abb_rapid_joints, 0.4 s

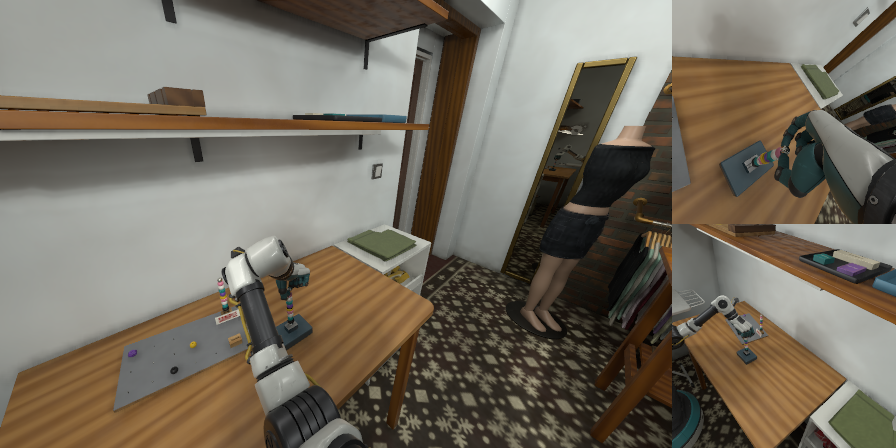R joints 54 -13 70 -38 -95 41, 643 -197 163, 0 0 -100, 71 -71 0, 2, tips 16 34 106, 21 58 108, 6 45 62, -10 42 56, -22 41 51. Torso joints 313. Base. Camera 106 -46 628, 80 -44 -40, -47 -88 3
MoveAbsJ [54.2,-13.4,70.5,-37.9,-94.9,41.1], vmax, fine, tool0;
g_MoveTo 2.1;
Set_thumb [15.9,34.1,105.9];
Set_index [20.6,57.8,107.6];
Set_middle [6.1,44.5,62.5];
Set_ring [-10.3,41.8,56.3];
Set_little [-21.7,41.2,51.3];
Set_torso [312.7];
Set_base [0.0,0.0,0.0];

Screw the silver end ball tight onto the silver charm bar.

MoveAbsJ [53.7,-13.0,71.6,-36.2,-94.3,38.2], vmax, fine, tool0;
g_MoveTo 1.6;
Set_thumb [15.9,33.1,105.9];
Set_index [21.0,58.9,107.6];
Set_middle [6.1,44.6,62.4];
Set_ring [-10.2,41.8,55.8];
Set_little [-21.9,40.8,51.9];
Set_base [0.0,0.2,0.0];
